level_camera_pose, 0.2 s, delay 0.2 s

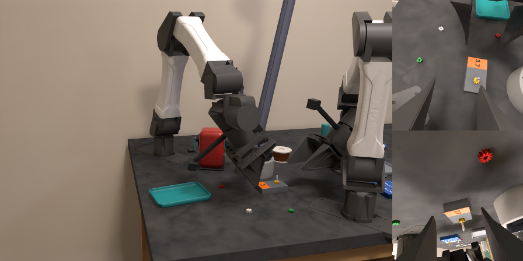R 130 351 850, 58 79 19, -25 -5 97, 61. L 244 311 845, -67 69 -26, -30 7 95, 58. Camera 392, 0 27 96, 100 -1 0
R532588462558579519475495597061 L561578461433569474470507595058

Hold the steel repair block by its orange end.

R537592464562576520470499596058
